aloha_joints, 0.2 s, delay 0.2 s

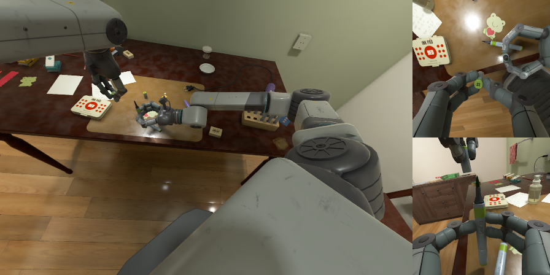R joints 52 67 -66 108 -141 -8 -59, 605 -152 95, 71 69 -15, 68 -73 -11, 10, tips 0 -14 128, 12 12 130, -12 13 130. L joints 122 -5 -109 72 111 -78 99, 631 -107 196, 8 5 -100, -88 -46 -9, 3, tips 0 9 145, 12 -12 146, -12 -9 146. Torso joints 181. Camera 168 -54 582, 34 -43 -84, -63 -76 14
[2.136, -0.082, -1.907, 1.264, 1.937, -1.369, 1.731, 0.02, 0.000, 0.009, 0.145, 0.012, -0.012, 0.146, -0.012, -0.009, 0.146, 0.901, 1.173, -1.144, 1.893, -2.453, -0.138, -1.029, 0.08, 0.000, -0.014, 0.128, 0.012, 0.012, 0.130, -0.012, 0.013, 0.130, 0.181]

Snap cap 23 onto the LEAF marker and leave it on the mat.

[2.169, -0.124, -1.934, 1.259, 1.989, -1.364, 1.941, 0.00, 0.000, 0.000, 0.141, 0.012, -0.004, 0.143, -0.012, -0.004, 0.144, 0.848, 1.077, -1.133, 1.784, -2.545, -0.331, -1.112, 0.00, 0.000, -0.007, 0.125, 0.012, 0.005, 0.125, -0.012, 0.005, 0.126, 0.179]
